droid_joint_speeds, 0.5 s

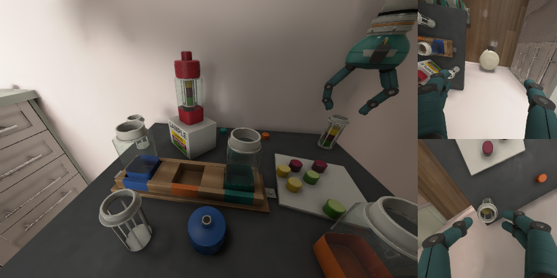R joints 79 58 -63 69 86 -90 -29, 568 -329 131, 0 -1 -100, 57 82 -1, 51, tips 0 -35 146, 12 33 147, -12 34 146. L joints 88 90 -59 92 104 -104 -64, 439 421 317, 1 0 -100, -1 100 0, 126, tips 0 75 145, 12 -74 147, -12 -74 147. Torso joints 480. Base. Head 4 33. Camera 197 5 255, 84 5 -55, 6 -100 0

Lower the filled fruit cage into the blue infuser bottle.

[-0.04, -0.01, -0.06, -0.02, 0.03, 0.10, -0.02, 0.59, 0.000, 0.000, 0.000, 0.000, 0.000, 0.000, 0.000, 0.000, 0.000, 0.00, 0.00, 0.00, 0.00, 0.00, 0.00, 0.00, 0.00, 0.000, 0.000, 0.000, 0.000, 0.000, 0.000, 0.000, 0.000, 0.000, 0.001, 0.000, 0.000, 0.000, 0.00, 0.00]
